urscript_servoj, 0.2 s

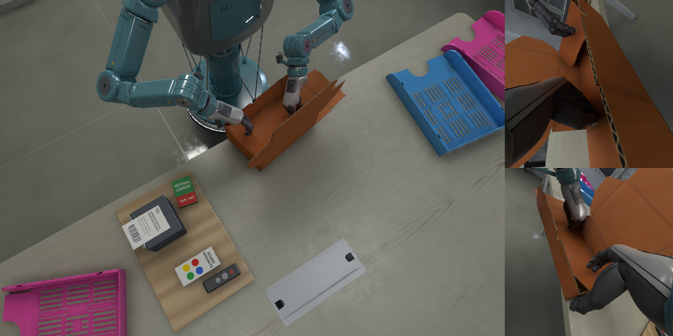R joints 37 49 -19 124 64 -79 -3, 482 -222 825, 2 2 -100, 70 71 3, 74, tips 15 3 124, 21 91 126, 4 93 125. L joints 56 18 -63 110 16 -75 4, 535 5 768, 41 21 -89, -52 85 -4, 0, tips 13 -38 124, 19 -49 124, 3 -52 125. Torso joints 182. Base. Camera 902 -425 1744, -28 18 -94, 55 84 0
servoj([0.6475, 0.8539, -0.3253, 2.1680, 1.1116, -1.3799, -0.0474]) # right
rq_move(58) # right
set_thumb([0.015, 0.003, 0.124]) # right
set_index([0.021, 0.091, 0.126]) # right
set_middle([0.004, 0.093, 0.125]) # right
servoj([0.9783, 0.3200, -1.0956, 1.9252, 0.2782, -1.3124, 0.0779]) # left
rq_move(255) # left
set_thumb([0.013, -0.038, 0.124]) # left
set_index([0.019, -0.049, 0.124]) # left
set_middle([0.003, -0.052, 0.125]) # left
set_torso([0.182])
set_base([0.000, 0.000, 0.0000])

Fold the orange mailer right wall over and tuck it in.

servoj([0.6071, 0.8326, -0.3267, 2.2433, 0.9618, -1.3891, 0.1496]) # right
rq_move(59) # right
set_thumb([0.015, 0.002, 0.124]) # right
set_index([0.021, 0.092, 0.126]) # right
set_middle([0.004, 0.090, 0.125]) # right
servoj([0.9706, 0.3210, -1.1039, 1.8944, 0.2841, -1.2926, 0.0708]) # left
set_thumb([0.019, -0.069, 0.110]) # left
set_index([0.020, -0.034, 0.116]) # left
set_middle([0.005, -0.042, 0.120]) # left
set_base([0.000, 0.000, -0.0001])
